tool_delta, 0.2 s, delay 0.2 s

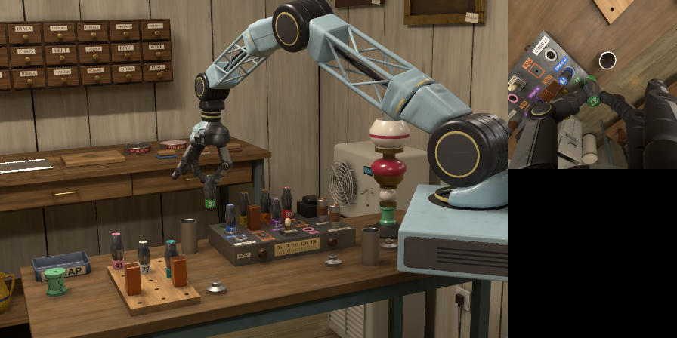R -147 439 1934, -7 100 2, -92 -7 39, 19, tips 0 -21 174, 30 103 173, 0 21 177, -30 106 172. Base. Camera 669, -1 21 98, 100 3 0

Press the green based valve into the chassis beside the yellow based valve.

R449481540500499500485t500539477i500506496m500441457r500503498
